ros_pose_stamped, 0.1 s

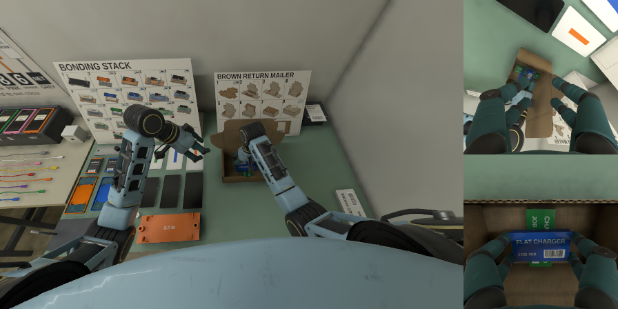R 448 -114 891, 0 0 -100, 7 100 0, 84, tips 19 -50 132, 19 50 131, -19 50 132, -19 -49 131. L 444 64 1056, 17 -44 -88, 90 43 -4, 33, tips 18 24 132, 19 -24 131, -19 -24 131, -19 24 131. Base. Head -7 59. Camera 121 -8 1538, 51 -6 -86, -12 -99 0
right_pose: {position: {x: 0.4476, y: -0.1140, z: 0.8907}, orientation: {x: -0.034, y: -0.999, z: -0.001, w: 0.000}}
right_gripper: {position: 0.0837}
right_thumb: {thumb_x: 0.0186, thumb_y: -0.0499, thumb_z: 0.1315}
right_index: {index_x: 0.0186, index_y: 0.0500, index_z: 0.1315}
right_middle: {middle_x: -0.0186, middle_y: 0.0503, middle_z: 0.1316}
right_ring: {ring_x: -0.0186, ring_y: -0.0493, ring_z: 0.1314}
left_pose: {position: {x: 0.4441, y: 0.0644, z: 1.0560}, orientation: {x: 0.513, y: 0.824, z: -0.145, w: 0.195}}
left_gripper: {position: 0.0326}
left_thumb: {thumb_x: 0.0183, thumb_y: 0.0245, thumb_z: 0.1316}
left_index: {index_x: 0.0186, index_y: -0.0244, index_z: 0.1314}
left_middle: {middle_x: -0.0186, middle_y: -0.0242, middle_z: 0.1311}
left_ring: {ring_x: -0.0186, ring_y: 0.0240, ring_z: 0.1309}
base: {forward: 0.0000, left: 0.0000, turn_left: 0.000}
head: {pan: -0.119, tilt: 1.030}

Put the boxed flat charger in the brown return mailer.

right_pose: {position: {x: 0.4476, y: -0.1146, z: 0.8798}, orientation: {x: -0.034, y: -0.999, z: -0.001, w: -0.001}}
right_gripper: {position: 0.0689}
right_thumb: {thumb_x: 0.0187, thumb_y: -0.0399, thumb_z: 0.1322}
right_index: {index_x: 0.0186, index_y: 0.0326, index_z: 0.1320}
right_middle: {middle_x: -0.0186, middle_y: 0.0331, middle_z: 0.1321}
right_ring: {ring_x: -0.0186, ring_y: -0.0314, ring_z: 0.1319}
left_pose: {position: {x: 0.4439, y: 0.0642, z: 1.0560}, orientation: {x: 0.513, y: 0.824, z: -0.145, w: 0.194}}
left_gripper: {position: 0.0329}
left_ring: {ring_x: -0.0186, ring_y: 0.0237, ring_z: 0.1309}
base: {forward: -0.0002, left: 0.0000, turn_left: 0.000}
